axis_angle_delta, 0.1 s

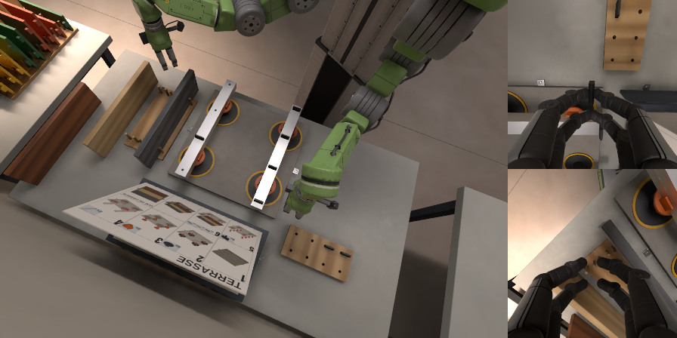R 447 -387 979, 0 -1 -100, 18 98 -1, 13, tips 19 -15 146, 18 15 146, -18 15 146, -18 -15 146. L 415 293 969, 1 1 -100, 87 49 1, 2, tips 18 7 146, 18 -11 146, -18 -6 145, -18 3 145. Base. Camera 634 304 1691, -25 -23 -94, -79 61 6

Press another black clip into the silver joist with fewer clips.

right position: 0.0 0.0 0.0; gripper: 1.4; thumb: 0.0 -0.1 0.0; index: 0.0 0.0 0.0; middle: 0.0 0.0 0.0; ring: 0.0 0.0 0.0
left position: 0.0 -5.4 0.3; rotation: -0.96 0.29 -0.01 0.7; gripper: 0.0; thumb: 0.0 -2.5 -1.5; index: 0.0 3.8 -2.5; middle: 0.0 3.3 -2.3; ring: 0.0 -3.3 -2.4
base: 0.0 0.0 0.0
